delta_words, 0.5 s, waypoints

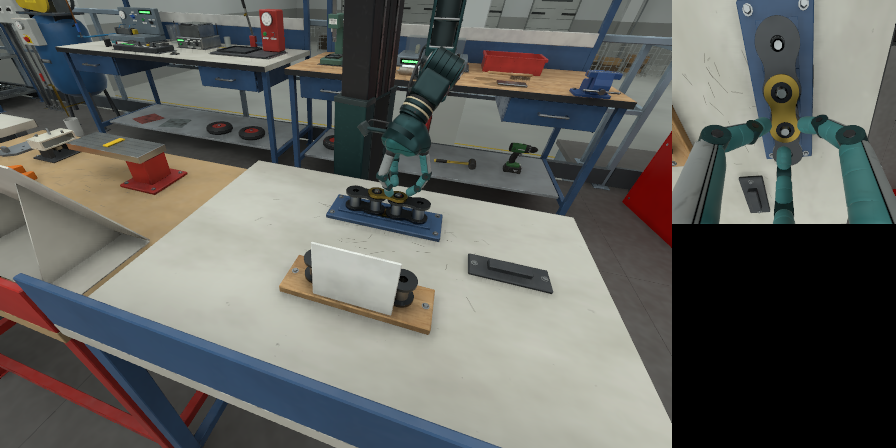R 147 348 596, 0 100 0, 81 0 59, 36, tips 0 -25 153, 23 13 153, -23 13 152. Base. Camera 441, 1 61 79, 100 -2 0

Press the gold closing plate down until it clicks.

R left 10 away 4 cw 12 close 19t500511500i491495500m508495500 B500500500
